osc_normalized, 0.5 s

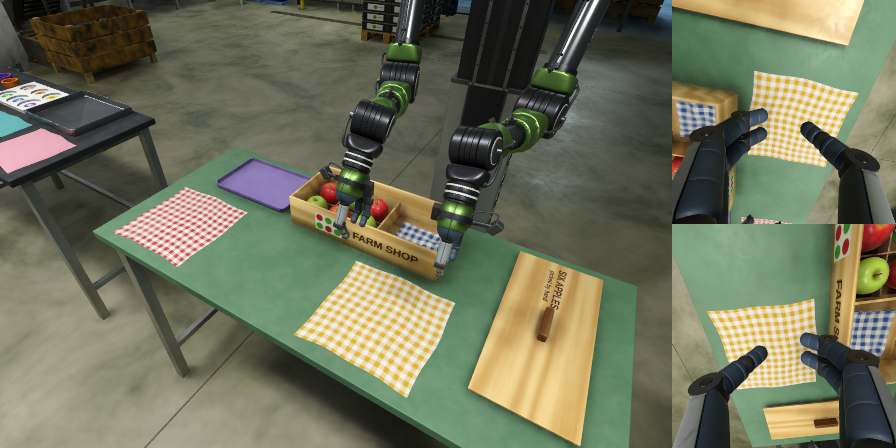R 668 -82 204, -2 0 -100, -100 3 2, 36, tips 0 -27 146, 12 26 147, -12 26 147. L 668 132 204, -2 0 -100, 100 9 -2, 36, tips 0 27 146, 12 -26 147, -12 -26 147. Base. Camera 1264 244 772, -65 -41 -64, -53 85 0

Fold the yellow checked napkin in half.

[0.249, -0.039, 0.047, 0.000, 0.000, 0.000, 0.41, 0.000, 0.000, 0.000, 0.000, 0.000, 0.000, 0.000, 0.000, 0.000, 0.254, 0.088, 0.053, -0.001, 0.001, 0.032, 0.41, 0.000, 0.000, 0.000, 0.000, 0.000, 0.000, 0.000, 0.000, 0.000, 0.000, 0.000, 0.000]
